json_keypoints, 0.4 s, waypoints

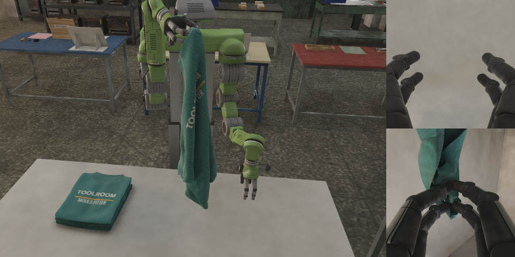R 560 -1 880, 80 56 -21, -57 82 0, 0, tips 18 -1 147, 18 7 148, -18 8 147, -18 -7 147. L 470 269 160, 0 0 -100, 100 0 0, 90, tips 18 53 147, 18 -53 147, -18 -53 147, -18 53 147. Base. Camera 1604 5 1160, -86 0 -51, 0 100 1
{"right": {"points": [464.1, -68.2, 905.2, 566.2, -9.3, 880.4, 554.7, 7.1, 880.4], "thumb": [18.4, -1.1, 146.5], "index": [18.4, 7.4, 147.8], "middle": [-18.4, 7.8, 147.3], "ring": [-18.4, -7.4, 146.8]}, "left": {"points": [470.8, 269.2, 280.3, 525.3, 268.7, 160.2, 415.5, 268.6, 160.5], "thumb": [18.4, 53.2, 147.0], "index": [18.4, -52.6, 146.8], "middle": [-18.4, -52.6, 146.8], "ring": [-18.4, 52.6, 146.8]}, "base": [0.0, 0.0, 0.000]}

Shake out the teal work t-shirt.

{"right": {"points": [462.5, -68.1, 904.5, 564.6, -9.1, 879.9, 553.1, 7.3, 879.9], "thumb": [18.4, 33.4, 119.4], "index": [18.4, -41.5, 105.1], "middle": [-18.4, -39.8, 105.7], "ring": [-18.4, 40.8, 105.8]}, "left": {"points": [470.8, 269.4, 280.4, 525.6, 268.8, 160.2, 415.3, 268.8, 160.5], "thumb": [18.4, 53.9, 147.2], "index": [18.4, -53.4, 146.9], "middle": [-18.4, -53.4, 146.9], "ring": [-18.4, 53.4, 146.9]}}
